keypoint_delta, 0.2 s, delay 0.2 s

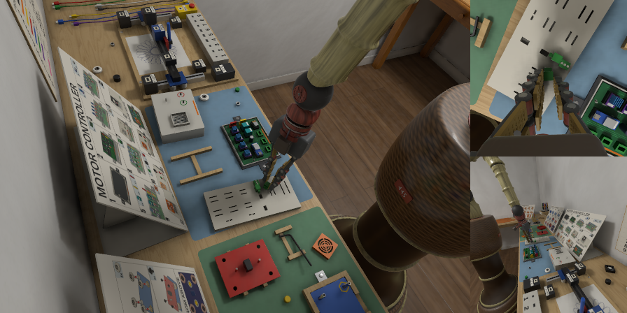R 170 717 451, -13 98 -17, -78 0 62, 15. Base. Camera 755, 8 81 58, 99 -10 0

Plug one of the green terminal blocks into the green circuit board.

R499494500496499503505499496
